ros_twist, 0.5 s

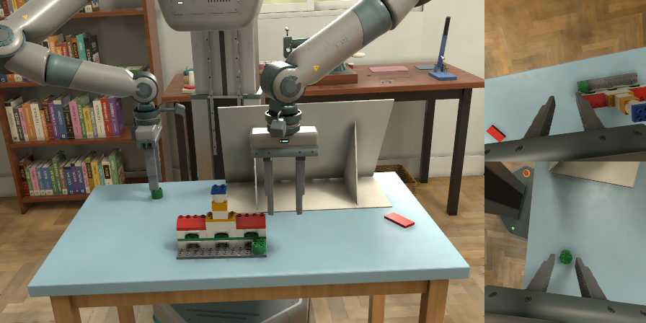R 320 -124 46, 0 0 -100, 98 19 0, 46. L 576 250 108, 0 0 -100, 13 -99 0, 46. Base. Camera 1476 335 557, -92 -17 -36, -17 98 -5

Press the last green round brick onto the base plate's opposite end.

right_twist: {linear: {x: 0.000, y: 0.000, z: -0.032}, angular: {x: 0.00, y: 0.00, z: 0.01}}
right_gripper: {position: 0.046}
left_twist: {linear: {x: 0.000, y: 0.000, z: 0.000}, angular: {x: 0.00, y: 0.00, z: 0.00}}
left_gripper: {position: 0.046}
cmd_vel: {linear: {x: 0.000, y: 0.000}, angular: {z: 0.000}}
